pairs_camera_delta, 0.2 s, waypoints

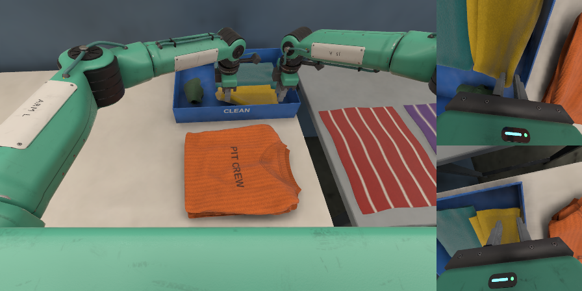R 231 -193 794, 0 51 86, 5 86 -51, 32. L 33 -191 790, 0 48 88, 6 87 -48, 19. Base. Head 0 57. Camera 666, 0 -54 -84

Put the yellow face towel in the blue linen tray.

R: position x=+0 y=-34 z=-44 rotation rx=+0.1 ry=-0.1 rz=+0.1 grip=+20 | L: position x=+0 y=-33 z=-45 rotation rx=+0.4 ry=+0.1 rz=-0.1 grip=+35 | base forward=+0 left=+0 turn_left=+0.0
